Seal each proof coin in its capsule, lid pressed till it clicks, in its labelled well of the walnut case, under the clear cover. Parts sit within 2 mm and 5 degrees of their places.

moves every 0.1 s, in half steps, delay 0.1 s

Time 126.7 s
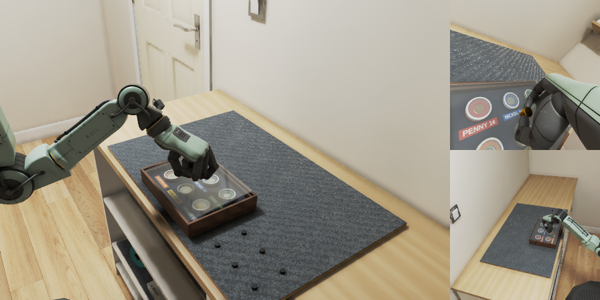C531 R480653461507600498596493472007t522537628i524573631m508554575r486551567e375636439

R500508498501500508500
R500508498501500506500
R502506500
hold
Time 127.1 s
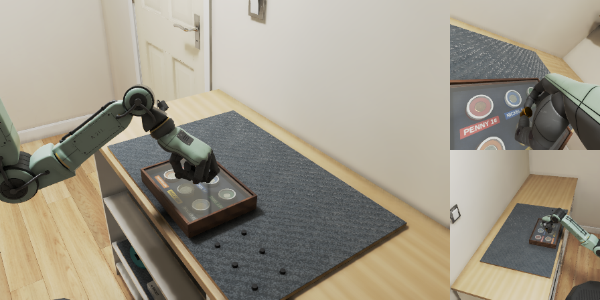C531 R481654461502600499596498472007t522537628i524573630m508554575r486551567e377636439

hold
Rt501503499i501496499
Rt500501500i500499500
R500500498t500499500i500501500
R500498500
R500494500t500499500
R500486500t500499500i500501500
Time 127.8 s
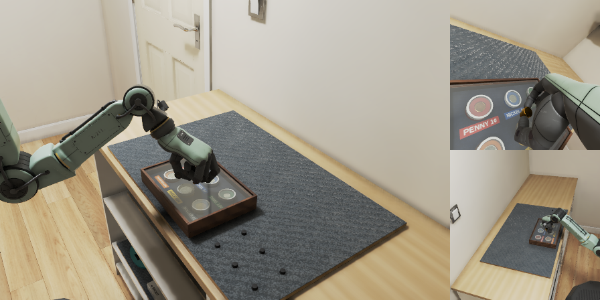C531 R481654461502600499596498472009t522536628i524574631m508554575r486551567e377636439

R502474500t500496500i500503500
R504462500t500492501i499509499m500499505r500499504
R506446501t500490501i498511499m500498508r500499506
R510434501t499490502i498511500m500499510r500499506
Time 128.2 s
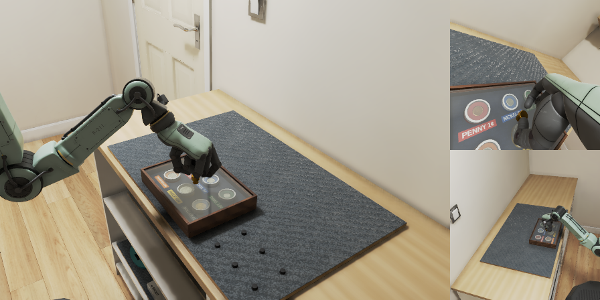C531 R481647461502600499596497472018t522529629i524580630m508553578r486551570e382635441

R516428504t498490507i498510505m500500507r500499506
R520428504500500502500t497494506i498507506m500500505r500499506
R522434504t498498503m500500503r500499505
R519442506m500500502r500499503
